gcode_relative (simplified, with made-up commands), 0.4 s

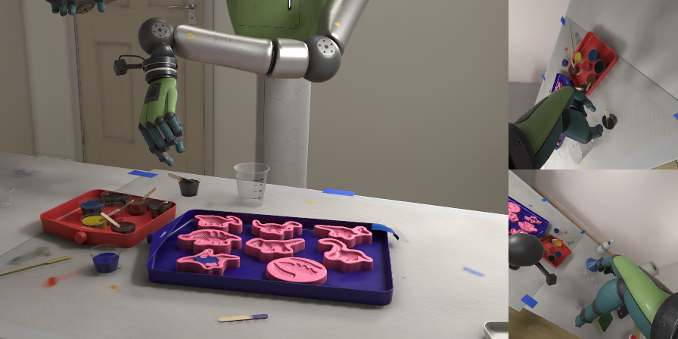R 573 -165 345, 0 0 -100, 98 20 0, 96, tips 15 -12 123, 21 106 124, 4 106 125, -13 107 122, -28 104 102. L 592 54 86, -31 31 -90, -95 -13 29, 16, tips 15 -25 124, 15 -70 126, 6 -44 74, -10 -40 66, -21 -39 59. Camera 1494 709 400, -84 -45 -30, -48 88 2

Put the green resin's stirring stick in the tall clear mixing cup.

T2 G91 G1 X0.9 Y-0.9 Z-4.4 A2.9 B-4.2 C9.7 S8.4
T2 M100 (thumb) 0.0 -3.0 -0.1
T2 M100 (index) 0.0 3.4 0.0
T2 M100 (middle) 1.1 0.2 -0.1
